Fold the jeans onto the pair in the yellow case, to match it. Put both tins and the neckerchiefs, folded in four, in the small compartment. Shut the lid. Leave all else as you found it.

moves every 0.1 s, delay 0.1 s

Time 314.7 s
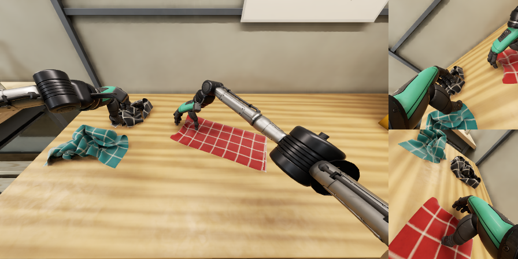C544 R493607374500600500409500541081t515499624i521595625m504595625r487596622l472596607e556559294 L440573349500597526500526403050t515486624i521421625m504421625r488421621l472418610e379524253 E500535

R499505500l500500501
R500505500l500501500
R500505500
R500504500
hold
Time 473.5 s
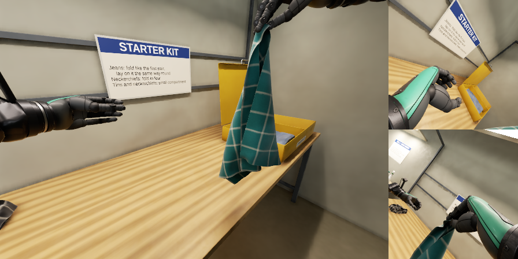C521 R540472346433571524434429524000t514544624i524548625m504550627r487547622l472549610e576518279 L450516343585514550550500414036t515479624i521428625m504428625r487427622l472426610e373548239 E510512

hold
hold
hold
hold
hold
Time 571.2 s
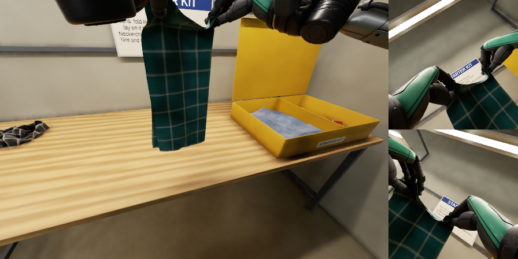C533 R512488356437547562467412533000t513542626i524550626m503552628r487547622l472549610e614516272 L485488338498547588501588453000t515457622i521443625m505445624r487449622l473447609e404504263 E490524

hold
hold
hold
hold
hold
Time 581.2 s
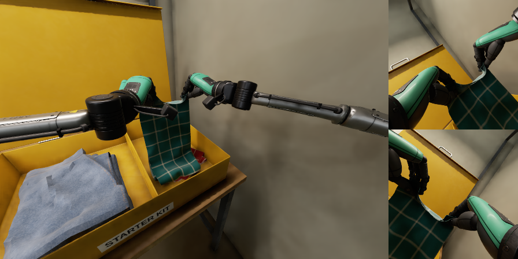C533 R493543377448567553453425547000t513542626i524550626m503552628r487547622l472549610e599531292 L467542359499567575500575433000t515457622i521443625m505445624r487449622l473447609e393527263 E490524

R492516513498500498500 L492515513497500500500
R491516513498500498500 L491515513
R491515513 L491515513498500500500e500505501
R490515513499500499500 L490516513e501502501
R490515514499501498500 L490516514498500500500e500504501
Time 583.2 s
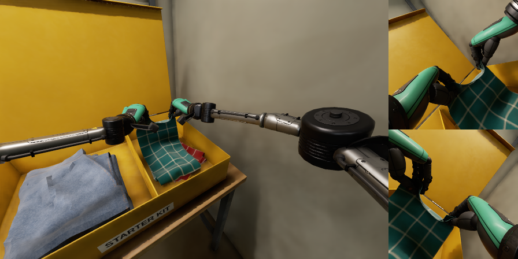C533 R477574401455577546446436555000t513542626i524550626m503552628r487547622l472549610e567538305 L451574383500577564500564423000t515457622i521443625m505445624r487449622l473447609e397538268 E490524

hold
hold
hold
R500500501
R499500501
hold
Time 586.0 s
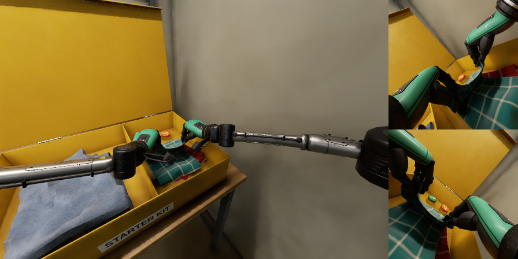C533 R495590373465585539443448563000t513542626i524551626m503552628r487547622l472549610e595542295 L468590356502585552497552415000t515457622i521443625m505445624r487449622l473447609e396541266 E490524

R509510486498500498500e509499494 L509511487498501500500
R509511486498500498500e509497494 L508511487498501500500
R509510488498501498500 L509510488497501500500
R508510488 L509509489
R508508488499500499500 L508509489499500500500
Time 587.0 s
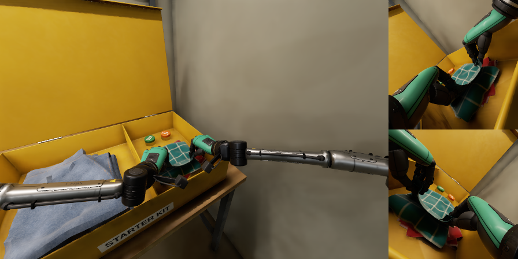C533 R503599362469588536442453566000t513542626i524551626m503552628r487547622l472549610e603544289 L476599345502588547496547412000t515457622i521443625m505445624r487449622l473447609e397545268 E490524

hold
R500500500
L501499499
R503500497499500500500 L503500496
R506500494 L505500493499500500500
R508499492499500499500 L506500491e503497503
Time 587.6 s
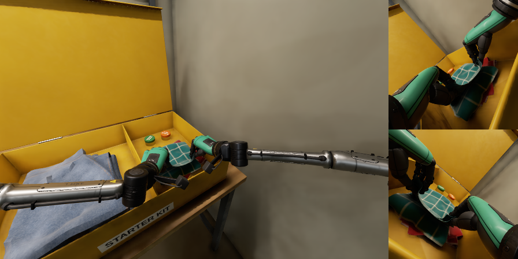C533 R504599360469589535442454567000t513542626i524551626m503552628r487547622l472549610e604544288 L477599343503589546496546411000t515457622i521443625m505445624r487449622l473447609e398545268 E490524

R508499492 L506500491499500501500
R507499493499500499500 L506500492
R507500492 L505499492498500500500
R507500492499500499500 L505499491
R507500493 L505499492499500500500
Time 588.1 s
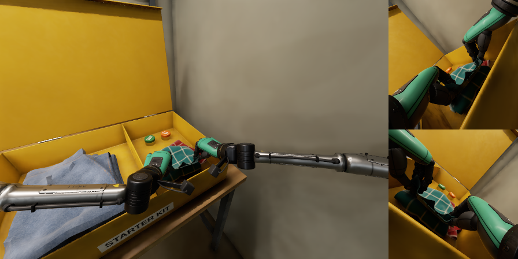C533 R508599356471590533441456567000t513542626i524551626m503552628r487547622l472549610e607543285 L480599339502590544496544410000t515457622i521443625m505445624r487449622l473447609e399545269 E490524

R505500496 L503500495
L501500498
hold
hold
hold
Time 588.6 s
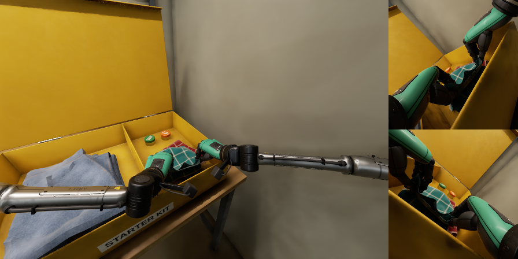C533 R509600355471590533441456568000t513542626i524551626m503552628r487547622l472549610e608543284 L481599338502590544496544410000t515457622i521443625m505446624r487449622l473447609e399545269 E490524

Rt504528489
Rt504520493i496490496m501492495r500502500l500502500 Lt501490496i500509497m500503499r500498500l499499500
Rt502506497i497499499m501499497r500506500l501504499 Lt500499500i500504499m499500501r500496500l499496500
Rt502495499i498507501m501505499r500507500l500509500 Lt500505502i500501500m499498501r500494500l500495500
Ri499509501m501504498r500507500 Lt499506502l500495500
R500499500t503496499i499511501r500505500l500506500 Lt499505501
Ri499509500 Ll500499500
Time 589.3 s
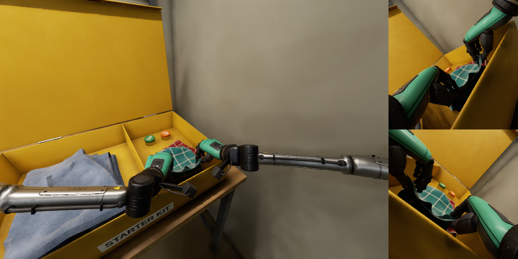C533 R509599355471590533441456568003t515538625i521555627m504556625r487556622l472558609e608542284 L481599338502590544496544410004t515463625i521444625m504444625r487443622l472441609e399545269 E490524

Rt500499500i500505500l500501500 Lt500501500
Ri500501499 Lt500499500
Ri500497498
Rt500498500i500499498m500502500r500502500l500502500 Lt500502500i500497500m500497500r500498500l500498500
Ri500500499
Rl500502500 Lm500498500
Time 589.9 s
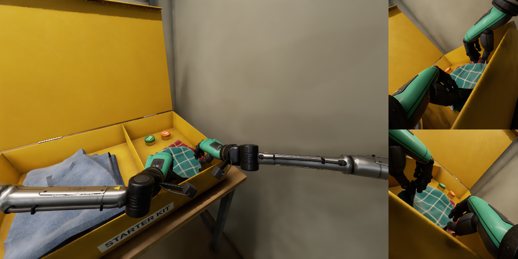C533 R509599355471590533441456567007t515536625i521558625m504558625r487558622l472560609e608542284 L481599338502590544496544410007t515464625i521443625m504442625r487442622l473440609e399545269 E490524

hold
Rt500498500i500502500m500503500r500503500l500503500 Lt500502500i500498500m500498500r500497500l500497500
R500499500 L500499500i500498500
Rm500502500
hold
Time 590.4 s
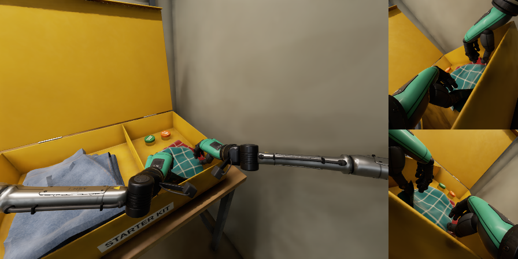C533 R509599355471590533441456567013t515533624i521561625m504561625r487562622l472564609e608542284 L481599338502590544496544410013t514467625i521439625m504439625r487438622l473436609e399545269 E490524

Rt500497500i500503500m500502500r500502500l500502500 Lt501502500i500498500m500498500r500498500l500498500
R500499500 L500499500i500497500
Ri500502500 Lt500502500i500498500m500498500
R500499499 Lt500501500
R500499499t500498500i500502500m500502500r500502500l500502500 L500499499t500502500i500498500m500498500r500498500l500498500
R500498500499500499500 Lt500502500m500498500
R500498499t500498500i500502500m500502500r500503500l500503500 L501498499499500500500t500502500i500498500m500498500r500498500l500498500
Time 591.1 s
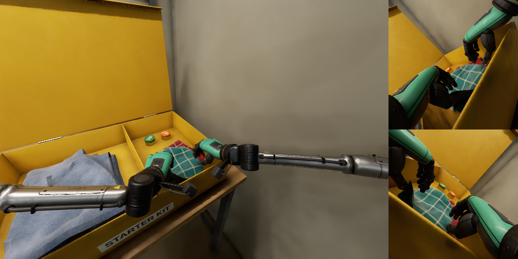C533 R509599355471590533441456568020t515529624i521564625m504564625r487564622l472567609e608542284 L481599338502590544496544410019t515470625i521436625m504436625r487436622l473433610e399545269 E490524

R501498499t501497500i500503500m500503500r500503500l500503500 L501497499t500503500i500497500m500497500r500497500l500497500
R502497498499500499500i500502500 L501496498499500500500i500498500l500498500
R502493498t500497500i500503500m500503500r500503500l500503500 L502493497498500500500t500504500i500497500m500497500r500497500l500497500
R502489497499500499500t500498500m500502500 L502490497t500502500
R502486496t500497500i500503500m500503500r500503500l500503500 L502486497499500500500t500503500i500497500m500497500r500497500l500497500
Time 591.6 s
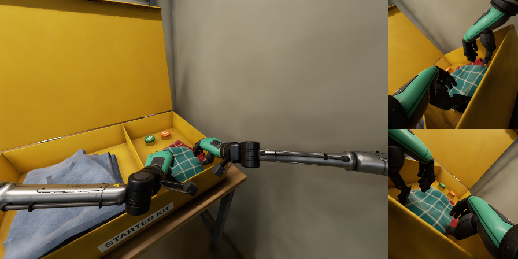C533 R510597354472591531440458568027t515526624i521568625m504568625r487569622l472571609e609539283 L481596337502591542496542409027t515474625i521432625m504432625r487432622l473430610e399543269 E490524

R503482497499500499500 L501482496e500489500
R504479498t500498500i500502500m500502500r500502500l500502500e503484496 L501479496t500503500i500497500m500497500r500497500l500497500e498486499
R503477498t500498500i500502500m500502500r500502500l500502500e502484496 L501477496
R503474498t500498500i500502500m500502500e504486494 L501474496t500502500i500498500m500498500l500498500
R503472498t500498500i500502500m500502500r500502500l500502500e505486493 L500471496t500502500i500498500m500498500r500498499l500498500
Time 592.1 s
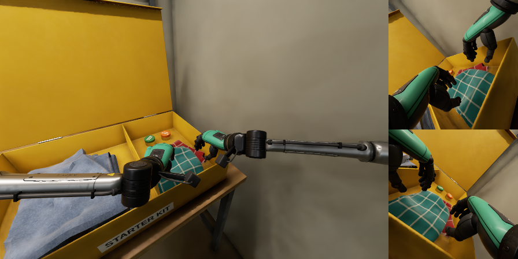C533 R511586353473591531440459569034t515523624i521571625m504571625r487572622l472574609e611532281 L482586335502591541496541409034t515477625i521429625m504429625r487428622l473426610e398537269 E490524

R504468498501500501500t500498500e505488492 L498468494501500500500
R504464498503500502500t500497500i500502500m500502500r500502500l500502500e509490489 L496464492503500500500t500502500i500498500m500498500r500498500l500498500
R505460497504500503500t500498500 L493460490505500500500r500498500
R505460497503500503500 L491460489505500500500
R502474498502500502500 L493474492t501501500
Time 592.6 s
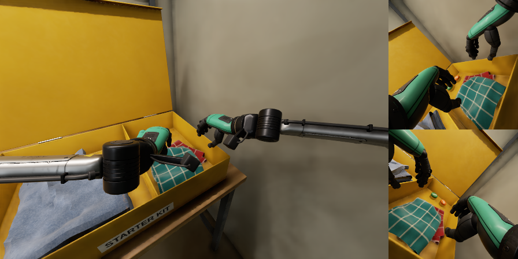C533 R514567352470589534441454567039t515520624i521574625m504574625r487574622l472576609e615527275 L480567331502589546496546411039t514480624i521426625m504426625r487425621l473424610e394529264 E490524

R500491499
hold
hold
hold
hold
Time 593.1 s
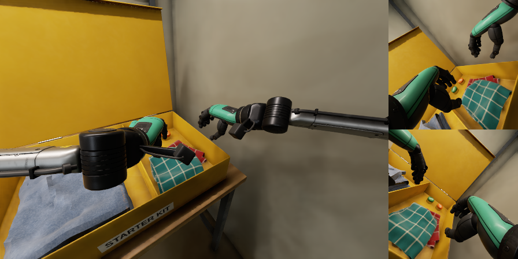C533 R514563351469588535442453566040t515520624i521574625m504574625r487575622l472576609e615527274 L479563329502588547496547412040t515480624i521426625m504426625r487425621l473424610e393529263 E490524

R500499499 L500499499
hold
R500499500
hold
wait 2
R488509508497500498500t500502500i500499500r500497500l500498500 L489492496501499500500t500501500i500499500m500499500l500499500
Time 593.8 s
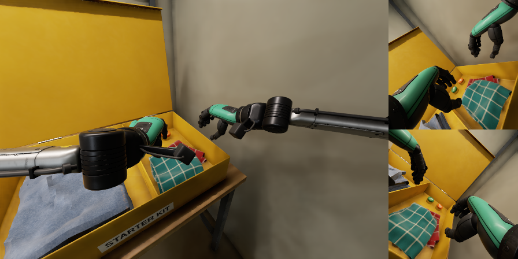C533 R514563351469588535442453566040t515520624i521574625m504574625r487575622l472576609e615527274 L479563329502588547496547412040t515480624i521426625m504426625r487425621l473424610e393529263 E490524

R477518517495500496500t501507499i500497500m500498500r500494500l500495500 L477484492t500502500i500498500m500498500r500499500l500498500
R472523520494501495500t500503500i500498500r500497500l500498500e469489532 L472482492501498500500e479493473
R474522519495501495500t500504500i500495500m500495500r500494500l500495500 L473484492502498500500t500502500i500498500r500498500l500498500
R479523516495501495500t500503500i500495500m500495500l500495500 L477486493i500499500m501499500
R483523514495501495500i500495500m500495500r500494500 L479487494501499500500t500502500i500499500m501499500r500498500l500498500
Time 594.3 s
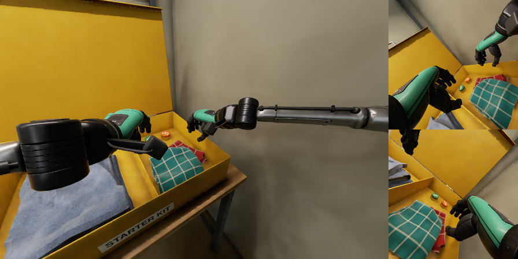C533 R502574360477594526439465571029t515525624i521569625m504570625r487567622l472570609e600522289 L466555326501587549498549413044t515483624i521423625m504424625r487423621l473421610e384527250 E490524

R485524513495501495500t500504500i500495500m500495500l501496500 L480489494m500499500
R486526512495501496500i500495500m500495500r500496500l501495500 L480491495i500499500m500499500
R488528511496501496500t500503500i500495500m500495500e477503514 L480492495t500501500m500499500
R489528510496501497500t500504500i500495500m500495500r500496500l500495500 L480492496t500501500i500498500m500498500r500499500l500499500
R491527509496501497500i500496500m500495500 L482493496i500499500m500499500
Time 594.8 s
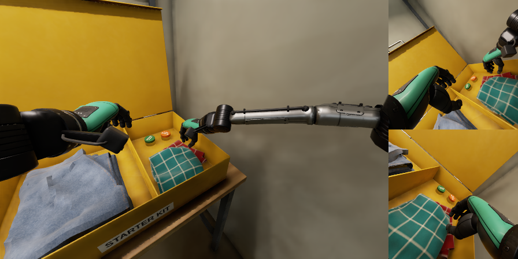C533 R495589367485597517438477575017t515530624i521562625m504562625r487562622l473563609e587524298 L455550323501587550499550413047t515484624i521422625m504422625r487422621l473420610e378528238 E490524

R492526507496502496500t500504500i500495500m500495500r500495500l500496500 L485494496t500502500i500499500m500499500r500498500l500499500
R493524506496502496500t500504500m500496500l500497500 L489496497i500499500
R494521505496501497500t500504500 L493497498t500501500
R497517504
R498514502t500505498i500496499m500498499e492503503 L499499500
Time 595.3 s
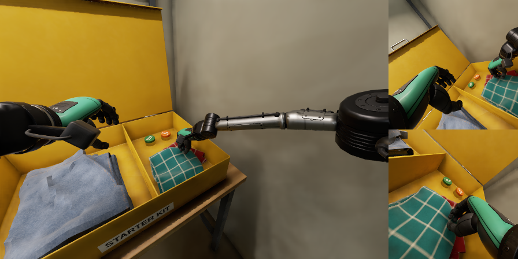C533 R492601370491599511438486577006t516536624i521557625m504557625r487557622l473559609e578529302 L450548322501587550499550413050t515486624i521421625m504421625r487420621l473419610e376530231 E490524

R498513501t499501500i500499500m500499500e494503502
R499511501t500503499i500498499
R499511501t500506499i500497499m500498500
R499510501t500500501i500502500m500501500l500499500
R499510501l500500499
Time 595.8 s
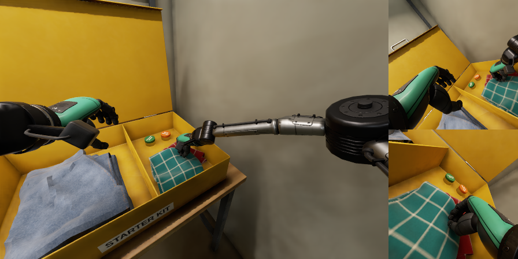C533 R491608371491599511438486577000t515541623i521554624m504555625r487557622l473559609e575532303 L450548322501587550499550413050t515486624i521421625m504421625r487420621l473419610e376530231 E490524

R500507501l500500499
R499503501l500501500
R498501502t500499500
R497500504
R497500506t500498500
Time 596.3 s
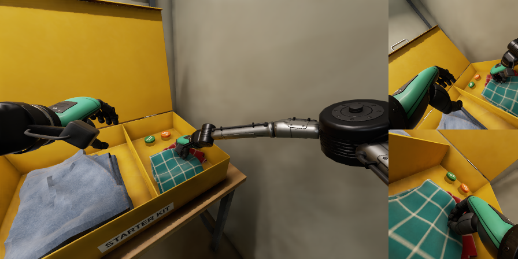C533 R490610372491599511438486577003t515538624i521556625m504557625r487557622l472559609e574533304 L450548322501587550499550413050t515486624i521421625m504421625r487420621l473419610e376530231 E490524

R496500506
R495499506
R496499504i500500501
hold
R500500500t500501500
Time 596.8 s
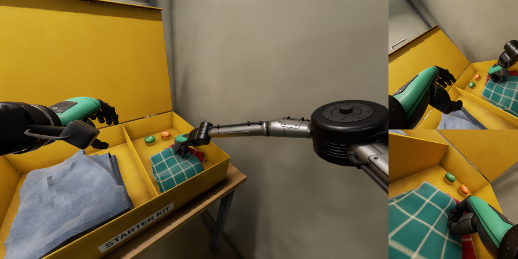C533 R488610374491599511438486577005t515537624i521556626m504557625r487557622l472559609e571534304 L450548322501587550499550413050t515486624i521421625m504421625r487420621l473419610e376530231 E490524

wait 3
R500500501 L500500500
hold
hold
L500500500
hold
hold
R500501501
R499502502
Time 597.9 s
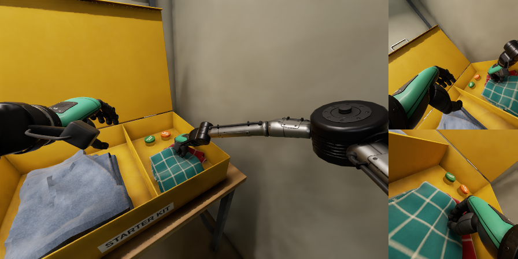C533 R488610374491599511438486577004t515537624i521556626m504557625r487557622l472559609e571534305 L450548322501587550499550413050t515486624i521421625m504421625r487420621l473419610e376530231 E490524

R498501503
R497500504
R497501505
R497501505
R496500505i500501499
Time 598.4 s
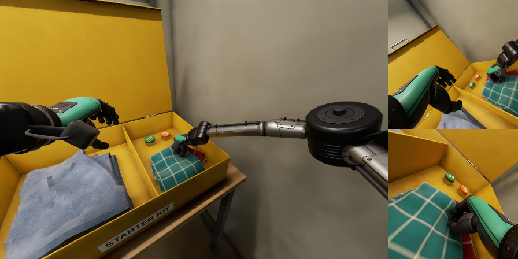C533 R487611377491599511438486577004t515537624i521556626m504557625r487557622l472559609e568535305 L450548322501587550499550413050t515486624i521421625m504421625r487420621l473419610e376530231 E490524

R496500506
R496500507i500501500
R496500507
hold
R499500501
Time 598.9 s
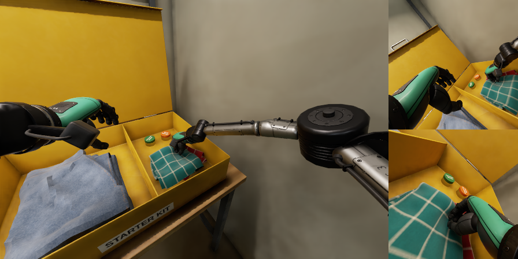C533 R485611380491599511438486577004t515537624i521556625m504557625r487557622l472559609e565537306 L450548322501587550499550413050t515486624i521421625m504421625r487420621l473419610e376530231 E490524

hold
hold
hold
R500493500t500499500i500502500m500501500r500501500l500501500 L494501504t500501500i500499500m500498500r500499500l500498500
R500485500t500498500i500503501m500502500r500502500l500502500e501489500 L487503508498500500500t500502500i500498500m500497500r500498500l500497500
R500479500i500503500 L483505510i500498500
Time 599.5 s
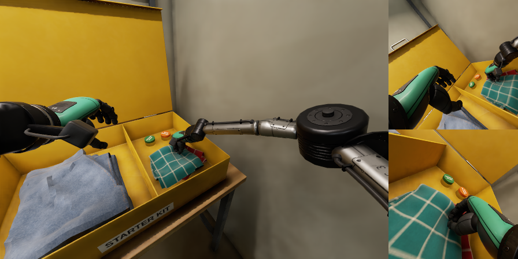C533 R485608380491599511438486577006t515537624i521557625m504557625r487557622l472560609e565534305 L447549323501587549499549413052t515486624i521420625m504419625r487419621l472417610e376530230 E490524

R501476498t500497500i500502500m500502500r500503500l500502500 L481505510498500500500t500502500i500498500m500498500r500498500
R503472496502502501500t500496500i500504500m500504500r500504500l500504500 L478504510497499500500t500502500i500498500l500499500
R503468493503503502500t500497500i500502500m500502500r500503500l500502500 L477504509497500500500t500502500i500498500m500498500r500498500l500498500
R505463489504503503500t500494500i500506500m500506500r500506500l500506500 L475505509497500500500t500502500
R506460485504503503500t500498500i500502500m500502500r500502500l500502500e522477490 L472506510497500500500t500502500i500498500m500498500r500498500
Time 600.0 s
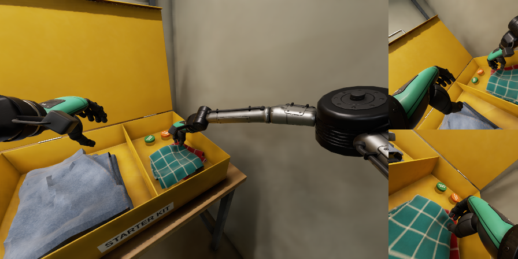C533 R486592377489598516441481579015t515532624i521562625m504562625r487563622l472564609e572526303 L435551329501590544499544410057t515489624i521417625m504417625r487417621l472414610e375533225 E490524

R507461483504503503500t500493500i500507500m500507500r500507500l500507500e522478489 L471507509497500500500l500499500
R507464482504503503500t500498500i500502500m500502500r500502500l500502500e522483488 L470507508497500500500t500503500i500498500m500498500r500497500l500498500e498501490
R508468481505504503500t500493500i500507500m500507500r500507500l500507500e522488488 L470507507497499500500i500498500m500498500e499500490
R508470480506505504500t500498500i500501500m500502500r500501500l500501500e522490488 L471506507498499500500i500498500m500498500l500498500
R510475477506506504500t500493500i500506500m500507500r500506499l500506500 L471509505497500500500t500502500i500497500m500498500r501498500
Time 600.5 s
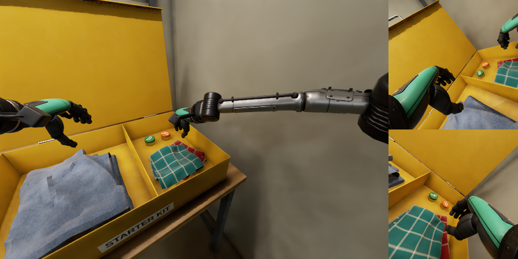C533 R490573367484595526449469580030t515525624i521569625m504569625r487570622l472572609e585517297 L419556333501592539499539408063t515492624i521414625m504414625r487414621l472411609e374534220 E490524

R510477476506506504500t500498500i500501500m500502500r500501499l500501500 L470509504497500500500t500503500m500497500r501497500l500498499
R511479474506506503500t500493500i500507500m500506500r500507500l500507500 L470509504497500500500i500497500m500497500l500497499
R511482474506506503500t500492500i500508500m500507500r500508500l500508500 L471509504r500498500
R507489484504504502500 L482506502498500501500
L494502500
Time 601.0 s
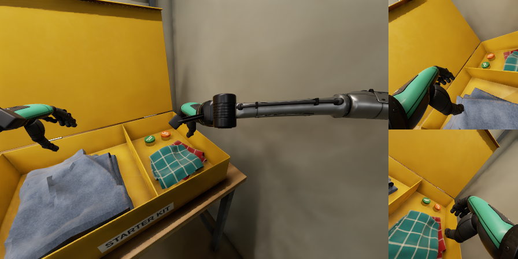C533 R495563355481590539460457581048t514516624i521578626m504578625r487579621l472581609e595517291 L405561335501594534499534406069t514495625i521411625m504411625r488410621l473409609e374535217 E490524

R500500500 L500500500500500500500
hold
hold
hold
B500501500
B500503501
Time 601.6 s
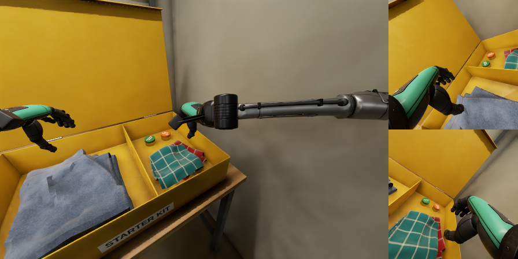C533 R495563355481591538460458581050t514514624i521579625m504579625r487580621l472582609e595517291 L405561335501594534499534406069t515495625i521411625m504411625r488410621l473409609e373535217 E490524

B499506502
B499509502
B499512502
B498514503
B498517504
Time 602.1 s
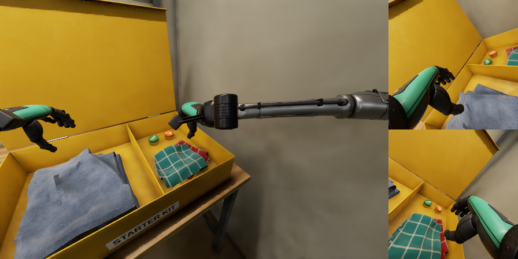C533 R495563355481591538460458581050t514514624i521579625m504579625r487580621l472582609e595517291 L405561335501594534499534406069t515495625i521411625m504411625r488410621l473409609e374535217 E490524

B498519505
B498522505
B497524506
B497527507
B496529507
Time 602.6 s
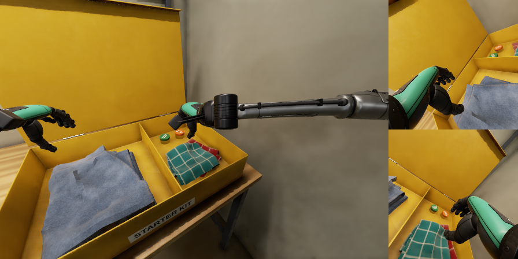C533 R495563355481591538460458581050t514514624i521579625m504579625r487580621l472582609e595517291 L405561335501594534499534406069t515495625i521411625m504411625r488410621l473409609e373535217 E490524

B496531507
B496533508
B496536509
R499500500 B495538509
B495540510
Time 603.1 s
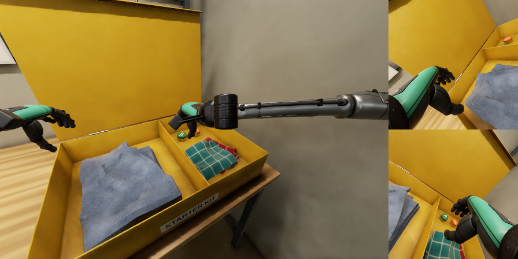C533 R495563355481591538460458581050t514514624i521579625m504579625r487580621l472582609e595517291 L405561335501594534499534406069t515495625i521411625m504411625r488410621l473409609e373535217 E490524

B495542510
B495544510
B495545511
B494547512
B494549512
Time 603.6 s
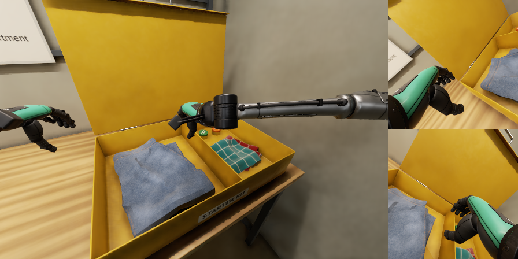C533 R495563355481591538460458581050t514514624i521579625m504579625r487580621l472582609e595517291 L405561335501594534499534406069t515495625i521411625m504411625r488410621l473409609e373535217 E490524

B494551512
B494552513
B493554513
B493555513
B493556513
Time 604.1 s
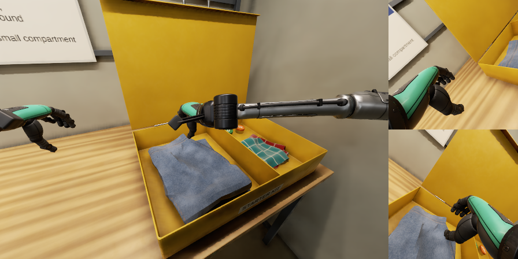C533 R495563355481591538460458581050t514514624i521579625m504579625r487580621l472582609e595517291 L405561335501594534499534406069t515495625i521411625m504411625r488410621l473409609e374535217 E490524

B493557514
B493558514
B493559514
B492560515
B492561515
